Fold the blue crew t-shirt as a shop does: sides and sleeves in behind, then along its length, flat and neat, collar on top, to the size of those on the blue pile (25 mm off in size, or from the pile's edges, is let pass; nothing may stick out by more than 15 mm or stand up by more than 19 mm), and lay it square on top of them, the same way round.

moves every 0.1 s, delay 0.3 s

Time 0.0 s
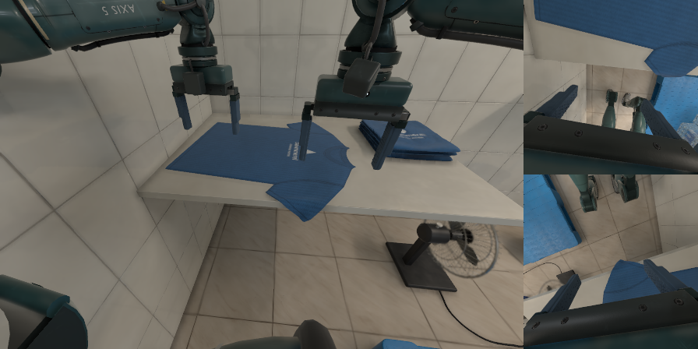C536 R533544321500600500403500523110e592503278 L469543355500600500598500478110e414501306 E513536

hold
E490505
E465517
E432533
E401547
E384556
E384555
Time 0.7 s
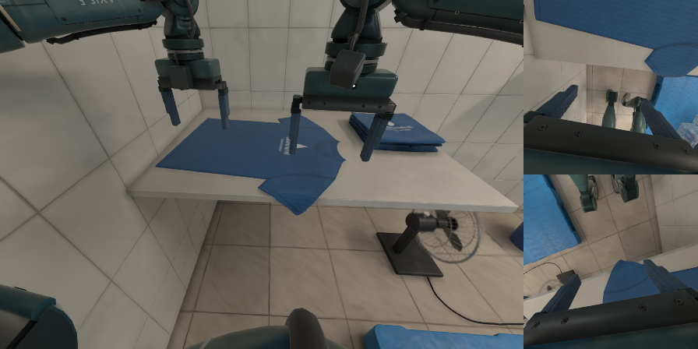C540 R521543325500600500401500511110e586502289 L454542350500600500599500490110e405500295 E506540

E403547
E437530
hold
hold
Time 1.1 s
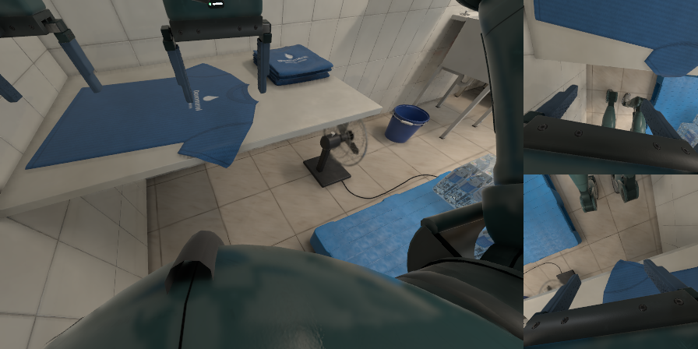C553 R475538327500600500407500464110e548497326 L403538318500600500593500538110e385496247 E478553

hold
hold
hold
hold
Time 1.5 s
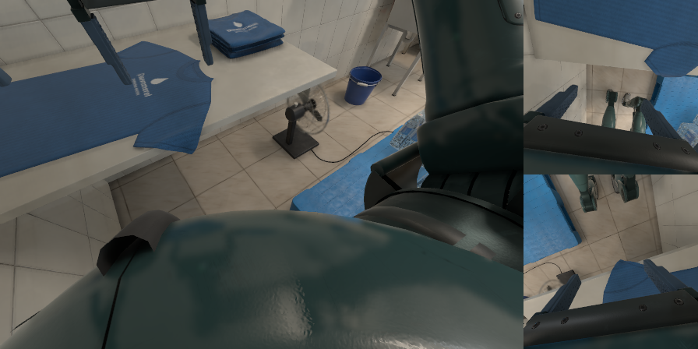C556 R464538324500600500411500454110e537496331 L394537308500600500588500548110e384495235 E472556

R500501499500503500460
R499502499500506500460
R499502498500507500461
R499503498500508500500
R498503497500510500500
R498504497500511500500
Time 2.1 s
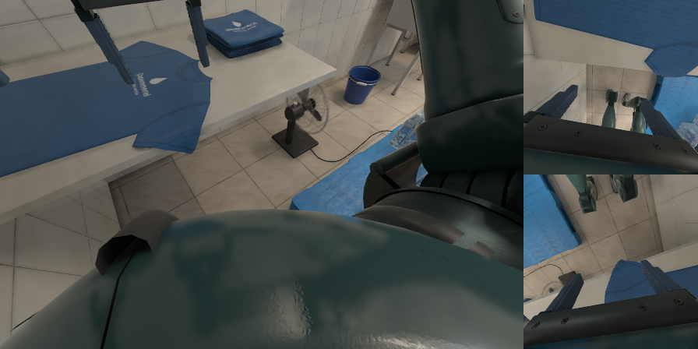C556 R464538324500600500409500459091e537496331 L394537308500600500588500548110e384495235 E472556

R498504497500512500500
R498504497500513500500
R498504497500514500500
R498505497500515500500
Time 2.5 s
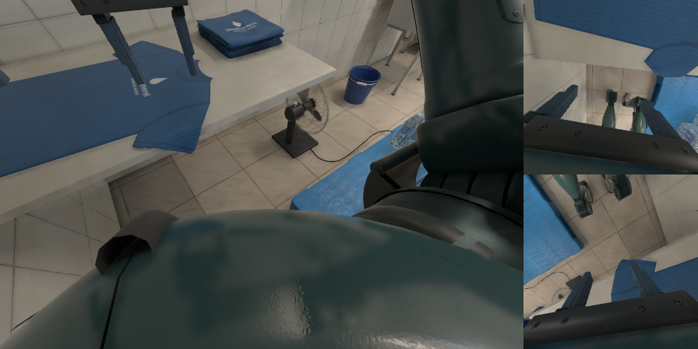C556 R464540323500600500404500473066e537496331 L394537308500600500588500548110e384495235 E472556

R498505496500516500500
R498505496500516500500e499494496
R498505496500516500500
R498506496500517500500
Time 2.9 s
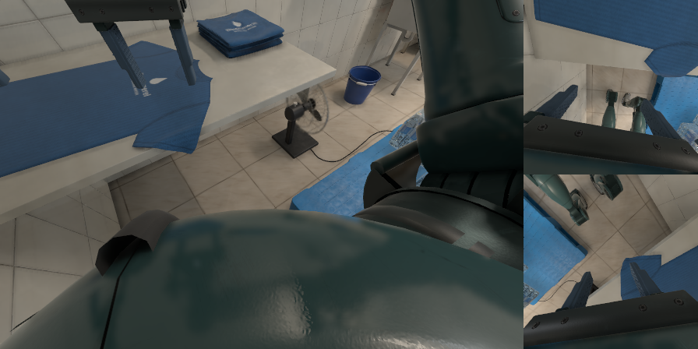C556 R463542321500600500400500495066e536495330 L394537308500600500588500548110e384495235 E472556

R497506496500518501500
R497505496500518500500
R497505495500517500500
R497506495500517500500
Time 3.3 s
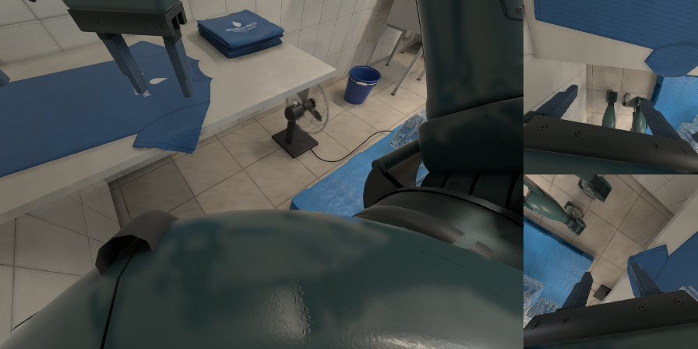C556 R462544319500600500402500521066e535493329 L394537308500600500588500548110e384495235 E472556

R498506496500518500500
R498506496500518500500
R498506496500517500500e498494495
R497505496500517500500
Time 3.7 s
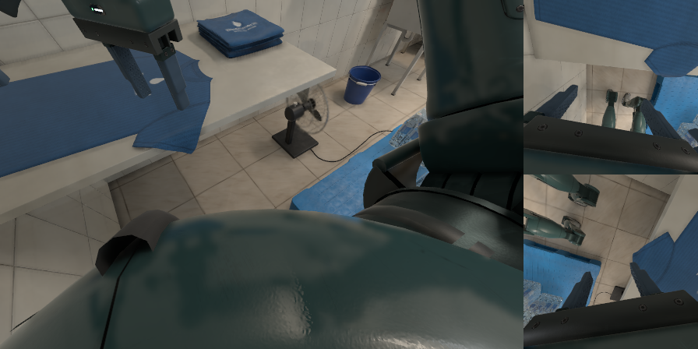C556 R460547317500600500411500546066e534492327 L394537308500600500588500548110e384495235 E472556

R497505496500517500500
R498506496500516500500
R498505496500515500500
R498504496500515501500
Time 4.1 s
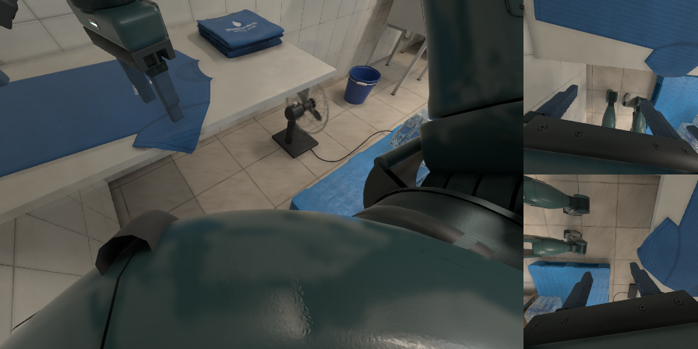C556 R459549316500600500427500568066e532490326 L394537308500600500588500548110e384495235 E472556

R498505497500515501500
R498505497500513500500
R498504497500512500500
R498503497500511500500
